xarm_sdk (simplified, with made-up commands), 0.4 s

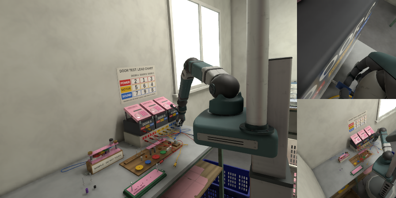R 509 -428 33, 34 40 -85, -12 -88 -46, 0, tips 19 36 106, 19 57 108, 6 46 62. Camera -76 733 527, 58 -79 -18, -81 -57 -10
arm.set_servo_cartesian([509.3, -428.1, 33.3, -151.6, -14.4, -15.6])
arm.set_gripper_position(3)
arm.move_thumb(18.6, 35.8, 106.1)
arm.move_index(19.4, 56.6, 108.2)
arm.move_middle(6.4, 45.6, 62.2)

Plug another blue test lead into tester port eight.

arm.set_servo_cartesian([511.5, -428.4, 32.9, -151.8, -14.3, -15.6])
arm.set_gripper_position(0)
arm.move_thumb(20.1, 46.8, 100.6)
arm.move_index(20.9, 44.7, 100.7)
arm.move_middle(6.4, 45.7, 62.2)
